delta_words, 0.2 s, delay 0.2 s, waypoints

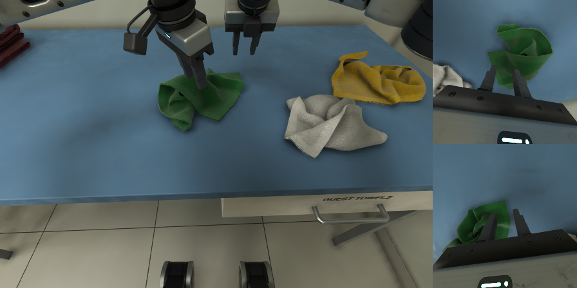R 74 254 520, -1 94 33, 100 0 4, 35. L -45 239 368, 14 97 18, -63 -5 78, 35. Base. Head 0 52. Camera 1154, 0 79 62, 100 0 0

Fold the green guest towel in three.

R left 17 down 13 away 10 tipaway 2 L right 15 down 11 near 1 tipaway 2 ccw 14 tipright 4 B500500500 E500499
